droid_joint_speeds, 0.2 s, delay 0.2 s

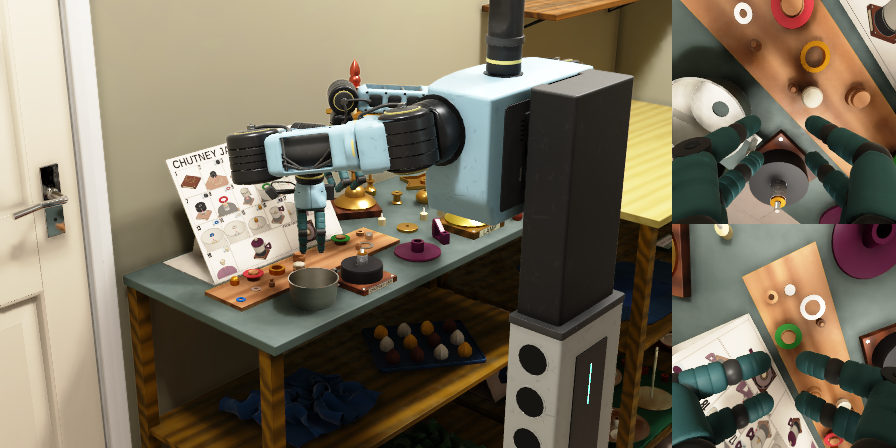R joints 69 24 -71 75 -111 94 69, 549 -119 130, 0 0 -100, -92 38 0, 17, tips 19 -17 109, 19 16 109, -19 16 109, -19 -16 109. L joints 78 29 -95 95 -101 80 25, 458 75 94, -1 -1 -100, 74 -68 0, 37, tips 19 26 131, 19 -27 132, -19 -27 132, -19 28 132. Torso joints 736. Base. Camera -919 1446 887, 64 -67 -36, -73 -69 -1

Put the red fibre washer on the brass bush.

[0.00, 0.00, 0.00, 0.00, 0.00, 0.00, 0.00, 0.86, 0.000, 0.000, 0.000, 0.000, 0.000, 0.000, 0.000, 0.000, 0.000, 0.000, 0.000, 0.000, 0.01, 0.05, 0.04, -0.40, 0.08, -0.03, -0.46, 0.75, 0.000, 0.014, -0.001, 0.000, -0.001, 0.001, 0.000, -0.003, 0.004, 0.000, 0.013, 0.004, 0.000, 0.000, 0.000, 0.00]
